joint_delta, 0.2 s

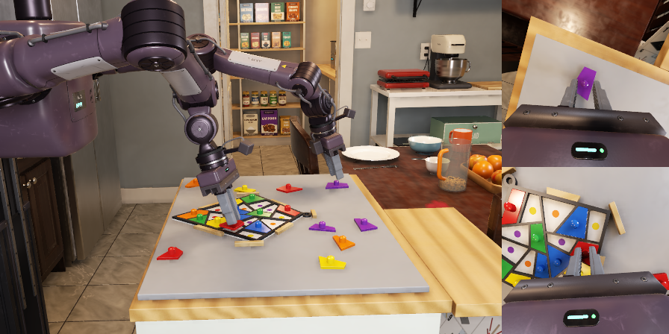R joints 104 19 -117 110 -70 -12 18, 460 -74 44, 29 -10 -95, -32 -95 0, 13. L joints 92 5 -126 30 -59 19 -40, 740 206 53, 29 9 -95, 27 -96 0, 27. Torso joints 758. Base. Camera 497 -1047 443, 1 96 -28, 100 -1 -2

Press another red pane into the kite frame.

R491497494495507490497487 L471469478433510528488500 B500500500
